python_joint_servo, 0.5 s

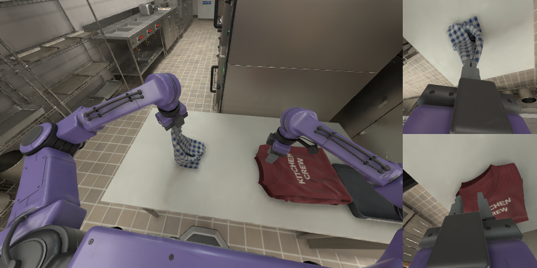R joints 76 61 108 114 -53 -120 23, 461 -240 193, 0 0 -100, 94 -34 0, 36. L joints 87 48 110 115 -47 -129 -17, 469 156 288, 18 0 -98, -76 63 -14, 2. Torso joints 829. Base. Head 8 50. Camera 127 11 691, 64 9 -77, 14 -99 0
right.servo_j([1.318, 1.059, 1.878, 1.995, -0.934, -2.097, 0.401])
right.gripper.move(0.036)
left.servo_j([1.520, 0.831, 1.918, 2.011, -0.826, -2.251, -0.299])
left.gripper.move(0.002)
torso.move(0.829)
base.move(0.000, 0.000, 0.000)
head.move(0.139, 0.871)

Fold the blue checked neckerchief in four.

right.servo_j([1.324, 1.059, 1.878, 1.995, -0.927, -2.103, 0.405])
left.servo_j([1.403, 1.015, 1.940, 2.162, -0.845, -2.194, -0.337])
left.gripper.move(0.000)
torso.move(0.827)
